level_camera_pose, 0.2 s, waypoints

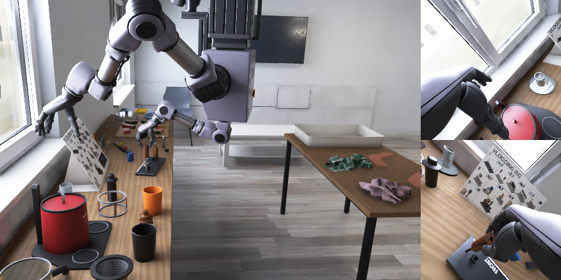R -322 578 1849, 0 100 3, -98 1 -18, 22, tips 15 27 124, 22 65 125, 5 63 125, -12 43 56, -28 40 51. L -491 337 1194, 0 100 0, 98 0 -18, 96, tips 15 12 123, 26 -105 124, 5 -106 125, -16 -106 122, -40 -102 103. Base. Camera 743, 1 28 96, 100 -3 0
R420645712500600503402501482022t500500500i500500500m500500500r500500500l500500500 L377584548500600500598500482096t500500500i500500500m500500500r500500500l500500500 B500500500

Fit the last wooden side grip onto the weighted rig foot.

R420650712500600503402501482008t502521494i499489497m500489495
